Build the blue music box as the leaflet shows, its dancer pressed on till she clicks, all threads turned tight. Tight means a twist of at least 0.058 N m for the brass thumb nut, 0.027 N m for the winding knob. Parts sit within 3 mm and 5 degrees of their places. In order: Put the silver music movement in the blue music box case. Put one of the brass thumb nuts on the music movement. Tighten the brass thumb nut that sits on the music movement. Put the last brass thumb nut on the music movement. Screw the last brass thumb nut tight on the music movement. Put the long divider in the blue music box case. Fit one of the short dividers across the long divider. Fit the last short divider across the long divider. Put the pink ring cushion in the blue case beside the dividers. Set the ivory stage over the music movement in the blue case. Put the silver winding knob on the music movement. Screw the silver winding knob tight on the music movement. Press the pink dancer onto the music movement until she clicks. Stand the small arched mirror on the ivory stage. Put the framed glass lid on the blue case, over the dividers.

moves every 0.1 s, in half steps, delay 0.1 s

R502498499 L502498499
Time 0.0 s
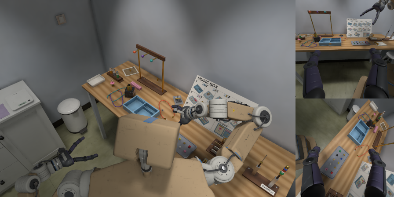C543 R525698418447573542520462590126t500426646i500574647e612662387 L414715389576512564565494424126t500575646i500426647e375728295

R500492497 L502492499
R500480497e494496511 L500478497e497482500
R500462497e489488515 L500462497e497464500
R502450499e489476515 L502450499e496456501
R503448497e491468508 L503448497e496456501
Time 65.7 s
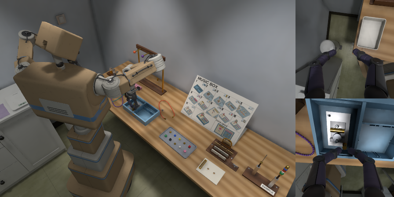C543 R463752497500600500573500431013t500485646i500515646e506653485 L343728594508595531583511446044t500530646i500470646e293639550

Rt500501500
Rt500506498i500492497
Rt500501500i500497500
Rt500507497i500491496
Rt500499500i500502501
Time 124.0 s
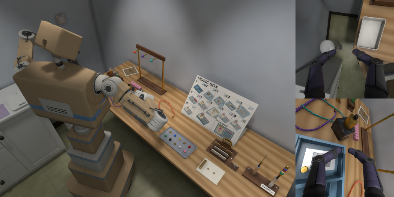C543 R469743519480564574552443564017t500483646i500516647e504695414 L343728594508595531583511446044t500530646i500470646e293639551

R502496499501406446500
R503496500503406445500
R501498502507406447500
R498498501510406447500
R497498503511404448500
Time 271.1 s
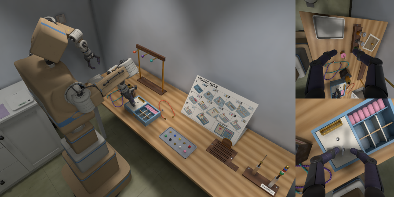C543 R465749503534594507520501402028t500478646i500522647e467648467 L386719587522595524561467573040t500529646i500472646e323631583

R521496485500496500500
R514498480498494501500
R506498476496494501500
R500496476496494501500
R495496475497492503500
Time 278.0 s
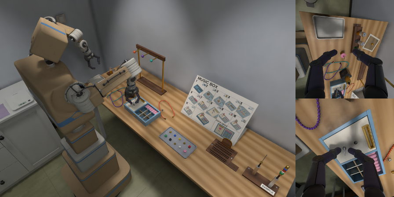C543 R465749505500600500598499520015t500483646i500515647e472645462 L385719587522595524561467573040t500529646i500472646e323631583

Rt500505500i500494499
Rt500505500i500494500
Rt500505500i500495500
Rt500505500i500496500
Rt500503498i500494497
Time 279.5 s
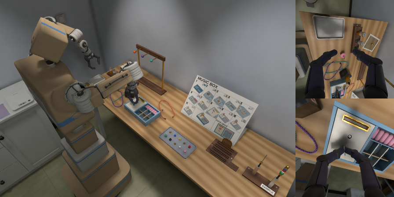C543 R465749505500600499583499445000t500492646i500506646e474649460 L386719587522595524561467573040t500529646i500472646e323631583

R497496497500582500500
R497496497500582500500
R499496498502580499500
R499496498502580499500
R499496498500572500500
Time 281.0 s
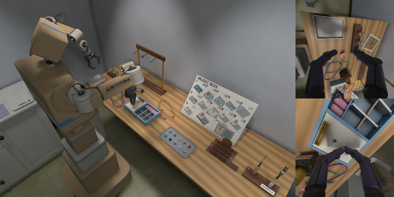C543 R465749505500600499471499404000t500492646i500507647e475654459 L386719587522595524561467573040t500529646i500472646e323631583

hold
Rt500505498i500491496 L488496505t500496500i500504500
Rt500499500i500499500 L473494515500500503500
Rt500498500i500502500 L449490530498500510500t500496500
R499494498t500496500i500504500 L433488542496498514500t500499500
R497484497t500492499i500508499 L431488543496498514500t500494499i500509498
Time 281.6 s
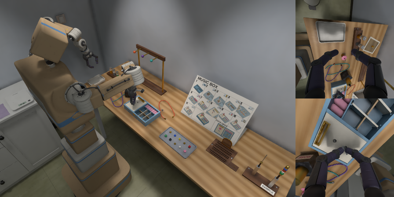C543 R465749505500600499471499404002t500490646i500509647e475654459 L380718591519595523562470573032t500525646i500476646e317631583

R500472494502500499500t500494500i500508499 L439490539496498511500t500498500i500503500
R511464485512500492500i500505500 L458492525498500510500t500492498i500511497
R522460476523500483500i500502500 L475492514500500506500t500501501i500497501
R529468470530500480500
R531478468531500478500 L496496498
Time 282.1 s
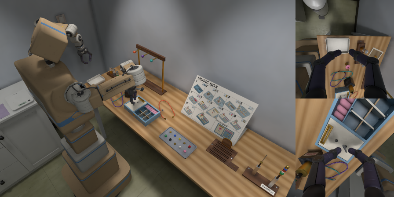C543 R467742503506599508472510405017t500483646i500517647e480650452 L366716600511597520563478574018t500519645i500484645e308633582

R526488472524500485500
R520492480513500491500
R509496489506500495500
hold
hold
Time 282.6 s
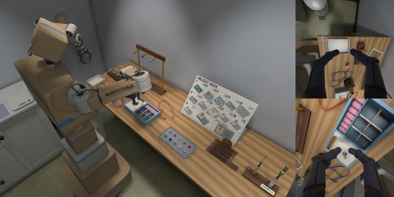C543 R474739498518595526474530408017t500483646i500517646e486649439 L365716600510597520563478574027t500522646i500478646e307633582

hold
hold
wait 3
B500498500
B502492500
B505483500
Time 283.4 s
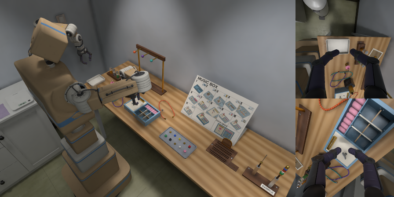C543 R474739498519595526474530408017t500483646i500517646e486649439 L365716600510597520563478574027t500522646i500478646e308633582

B508473500
B510465500
B511458500
B513450500
B515443499
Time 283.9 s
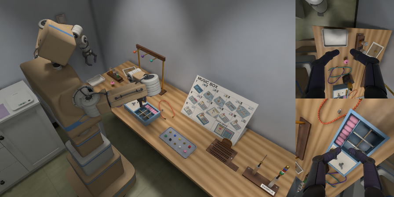C543 R488739490519595526474530408017t500483646i500517646e500649430 L380716592510597520563478574027t500522646i500478646e322633574

B517438499
B518435499
B518434500
B519432500
B518434499
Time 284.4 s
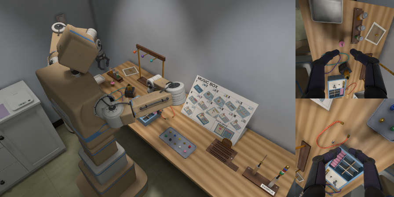C543 R517739472519595526474530408017t500483646i500517646e529649413 L409716575510597520563478574027t500522646i500478646e352633557

B518434499
B517437500
B516443500
R494496500 B515446499
B512453499
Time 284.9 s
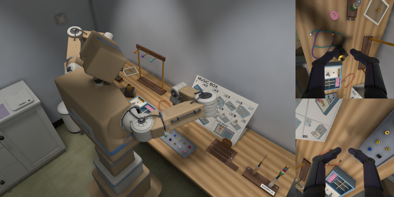C543 R548739454519595526474530408017t500483646i500517646e560649395 L440716557510597520564478574027t500522646i500478646e382633539

B510461500
B508469500
B506478500
B504488500
hold
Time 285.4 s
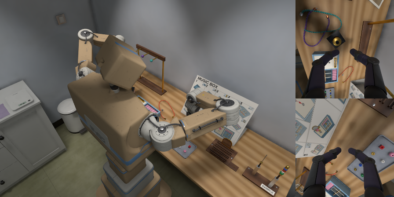C543 R565739443518595526474531408017t500483646i500517646e577649385 L458716546510597520564478574027t500522646i500478646e399633529

hold
hold
hold
hold
L488498505
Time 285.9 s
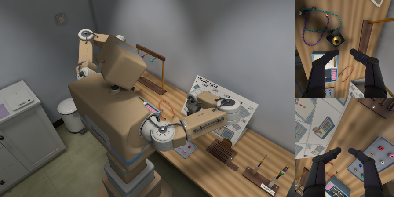C543 R566739444519595526474530408017t500483646i500517646e578649384 L458716546510597520564478574027t500522646i500478646e400633529

L470502518500500503500
L443508535498498507500
L420516551498498513500
L404524564496498517500
L398532569496498520500
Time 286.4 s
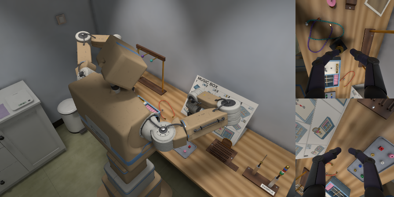C543 R566739443519595526474530408017t500483646i500517646e578649384 L447719554505598519564482575027t500522646i500478646e393636528

L397542567494498521500e498518504
L403550562495498522500e514512507
L427552550499498517500e519522510
L446554536500500513500e518532511
L469542519501500507500e513532510
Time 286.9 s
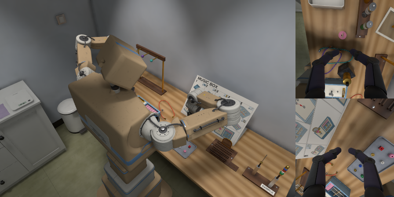C543 R566739444519595526474530408017t500483646i500517646e578649384 L422731571488598513564498576027t500522646i500478646e392642529

L485524507e511522506
L496510498e510516505
L500502497
hold
L500498497500500500500
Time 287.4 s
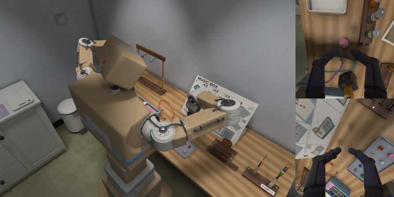C543 R566739443519595526474530408017t500483646i500517646e578649384 L417738574485598513564500576027t500522646i500478646e393647530

hold
hold
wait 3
L500494497
hold
L502496496
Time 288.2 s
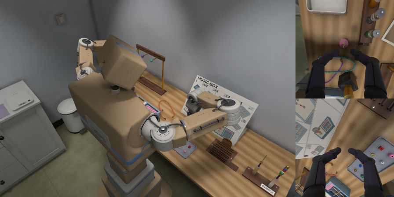C543 R566739444519595526474530408017t500483646i500517646e578649384 L417738574485598513564500576027t500522646i500478646e393647531

hold
L500496497
hold
L499498498500494500500
L499502498500486500500
L498504501500474500500
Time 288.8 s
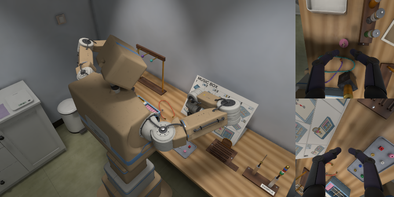C543 R566739444519595526474530408017t500483646i500517646e578649384 L417739574485598512563500578027t500522646i500478646e394647531

L498506501500462500500
L498508501500452500500
L497508503500448500500
L497508500501452502500
L496510498501458502500
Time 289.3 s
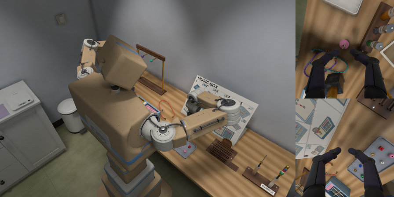C543 R566739444519595526474530408017t500483646i500517646e578649384 L417741575482598506531500595027t500522646i500478646e400650532

L495516497501472502500
L495524497500488500500
L493532498500496500500
L492534497
L493526498
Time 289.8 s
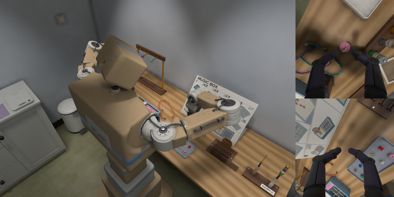C543 R566739444519595526474530408017t500483646i500517646e578649384 L415748575480598502510500600027t500522646i500478646e405655533

L495518497
L497508497
L499502496
hold
hold
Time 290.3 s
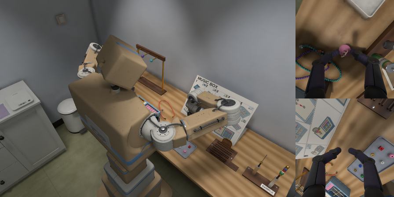C543 R566739444519595526474530408017t500483646i500517646e578649384 L414753575480598502510500600027t500522646i500478646e405658533

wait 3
Lt500495500i500504501
hold
Lt500495500i500505500
Lt500495500i500506500
Lt500495500i500506500
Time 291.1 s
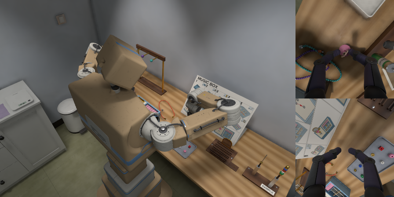C543 R566739444519595526474530408017t500483646i500517646e578649384 L414753575480598502510500600019t500517646i500482647e405658533

Lt500495500i500506500
Lt500494500i500506500
Lt500499499i500507499
Li500508499
Li500508499
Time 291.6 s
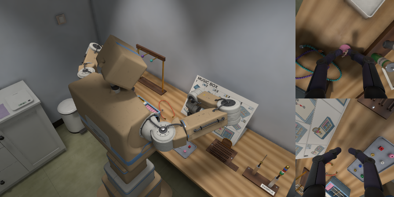C543 R566739443519595526474530408017t500483646i500517646e578649384 L414753575480598502510500600010t500513647i500486648e405657533

Li500508499
Lt500495498i500508497
Lt500487494i500519490
Lt500479490i500529483
L499492498t500477489i500530482
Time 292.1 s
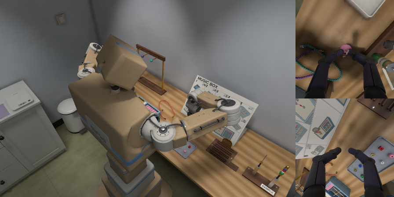C543 R566739443519595526474530408017t500483646i500517646e578649384 L414753575480598501510501600006t500514646i500491647e405657533

L499480498t500478489
L507458499499510498500t500482491i500526485
L518436500495526497500t500488495i500517492
L531424497493542495500t500491496i500513494
L542416488490556495500
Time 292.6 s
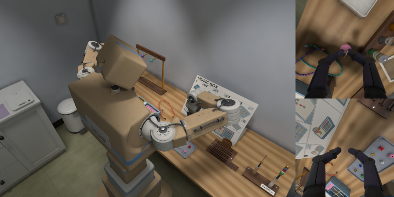C543 R566739444519595526474530408017t500483646i500517646e578649384 L416745576481598502519502598004t500513646i500492646e404653533

L547422475489562494500t500488495i500517492
L552432466488566492500t500486494i500519490
L553446457489568491500t500484492i500522488e499462493
L552456453491568492500t500482491i500525486
L548464451493566492500t500480490i500528484
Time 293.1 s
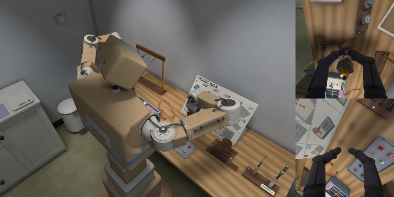C543 R566739444519595526474530408017t500483646i500517646e578649384 L429727570489599501569507572004t500513646i500492646e403642531

L546470450493566492500t500479490i500529483
L544476449493566492500
L544478447495568491500
L544482447497568490500
L542486445497568490500
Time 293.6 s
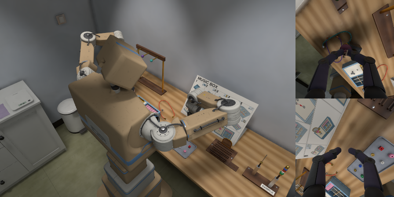C543 R566739444519595526474530408017t500483646i500517646e578649384 L442720557496600501598503517003t500512646i500492646e400637530

L542490445498568491500
L541492444499566490500e509488498
L541496444499566490500
L540500442502566490500
L540504439505566490500
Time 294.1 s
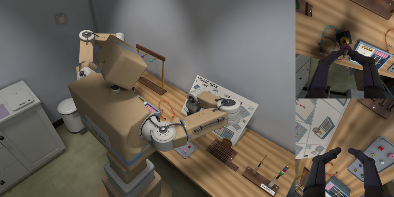C543 R566739444519595526474530408017t500483646i500517646e578649384 L454718543505600500589495455003t500512646i500492646e400634529

L542506438505566490500
L540512436505566490500
L541518434505566490500
L538526431506566489500e534504503
L535536430508562491500
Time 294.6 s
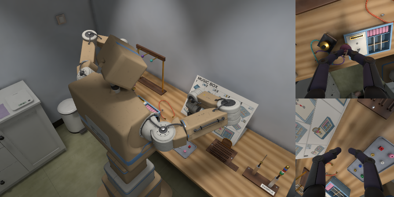C543 R566739443519595526474530408017t500483646i500517646e578649384 L465722527513599499545494411003t500512646i500492646e406635530

L526546435508556491500
L518552447506546492500
L507548465505534493500
L500534479503522495500
L497518490502510496500t500482491i500525486
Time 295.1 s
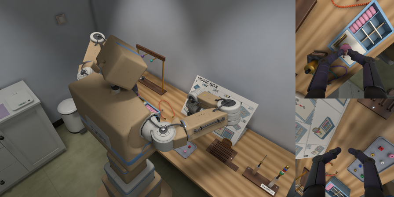C543 R566739443519595526474530408017t500483646i500517646e578649384 L472734512519598498499498400003t500512646i500492646e415640532

L496508495502504499500t500488495i500517493
Lt500491496i500513495
hold
L499498498i500514494
hold
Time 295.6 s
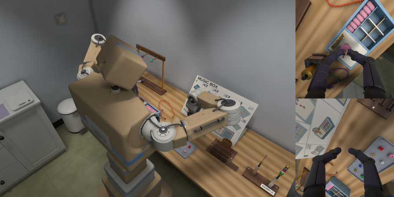C543 R566739443519595526474530408017t500483646i500517646e578649384 L472737511520598498494500400005t500513646i500492647e415642532

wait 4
L499498498
hold
hold
hold
L499498498500502500500
L499498498501504502500
L499500498503506503500
L499500498505508503500
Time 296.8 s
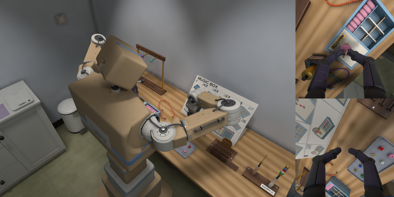C543 R566739443519595526474530408017t500483646i500517646e578649384 L472738512520598498492500400005t500513646i500492647e415642532

L499500498507512505500
L497500497507514505500
L499502498507514505500
L499502498505514506500
L499500498504512505500
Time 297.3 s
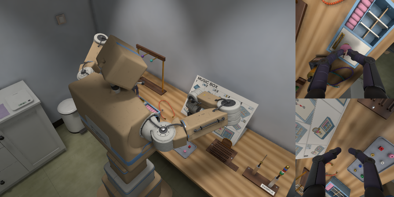C543 R566739443519595526474530408017t500483646i500517646e578649384 L471739512515599502480505402005t500513646i500492647e419642532

L497500497503508503500
L497500497504506502500
hold
hold
L499498498
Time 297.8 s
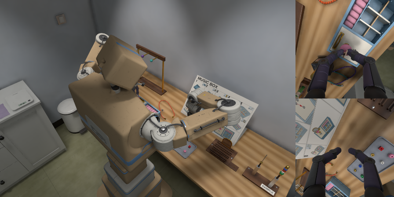C543 R566739443519595526474530408017t500483646i500517646e578649384 L471740512513599504474507404005t500513646i500492647e422641531

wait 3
L500496497500502500500
L500496497498504501500
L500496497497504500500
L500496497499504498500
L499498498
L499502498
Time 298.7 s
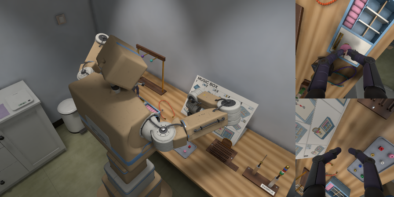C543 R566739443519595526474530408017t500483646i500517646e578649384 L471739512513599502472506404005t500513646i500492647e421641531

L499504498
L499502498
L499502498
L499504498
hold
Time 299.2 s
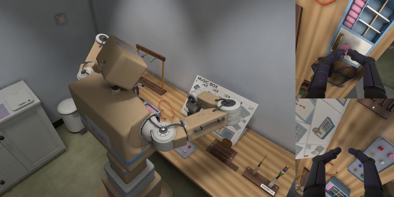C543 R566739443519595526474530408017t500483646i500517646e578649384 L471741512513599502472506404005t500513646i500492647e422642531

L500500497
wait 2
Li500514493
Lt500489496i500516493
Lt500487495i500519491
Lt500489496i500516493
Lt500486494i500520490
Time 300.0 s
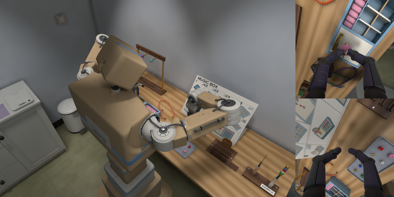C543 R566739443519595526474530408017t500483646i500517646e578649384 L471741512513599502471506404004t500513646i500492647e422643531

L499502498t500484492i500523487
L499506498t500482491i500526485
L499510498t500480490i500529483
L499514498t500479489i500530482
L499518498e508508501
L499522498497500500500e510510499
L499526498e507514502
